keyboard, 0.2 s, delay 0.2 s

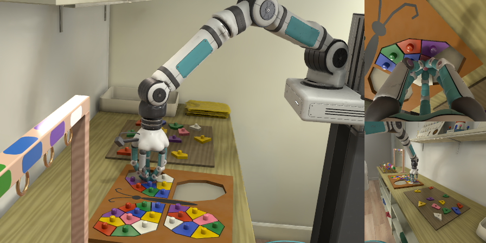R -62 520 1171, -1 100 -1, 38 1 93, 9, tips 0 -12 146, 12 -4 146, 8 10 146, -7 10 146, -11 -4 146. Base. Camera 1313, 2 28 96, 100 -7 0

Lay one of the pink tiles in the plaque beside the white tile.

> z6 thumb 0 -2 0 index 3 -1 0 middle 3 2 0 ring -2 3 0 little -2 -1 0
